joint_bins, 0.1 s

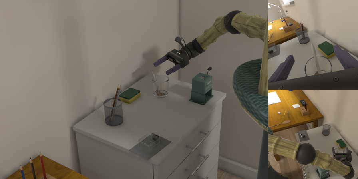R joints -6 93 18 44 55 77 48, 601 338 147, -34 90 -28, 94 35 0, 98. Torso joints 828. Camera -1081 707 986, 87 -12 -48, -16 -99 -5

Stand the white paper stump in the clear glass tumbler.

131 121 128 136 127 129 128 255 128
